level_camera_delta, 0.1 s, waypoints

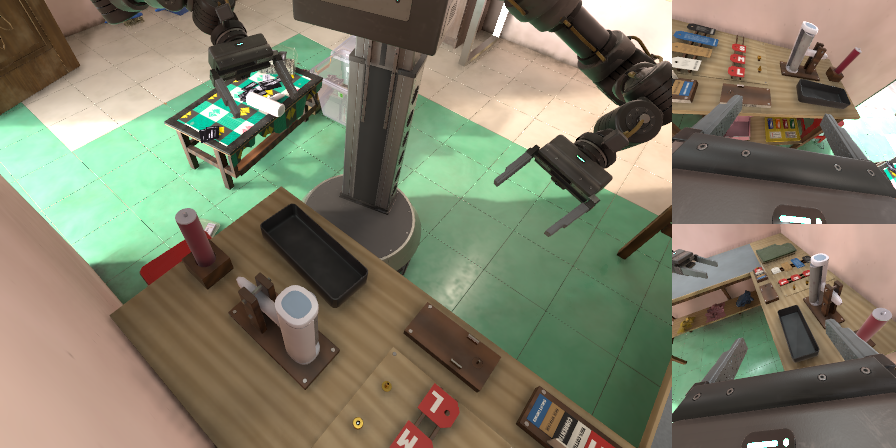R -125 453 619, 49 45 -74, -82 -4 -57, 110. L 341 510 422, -77 44 -46, -56 -11 82, 110. Base. Camera 736, 2 81 59, 100 -2 0

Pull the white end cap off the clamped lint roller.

R500500500 L500500500 B503500516
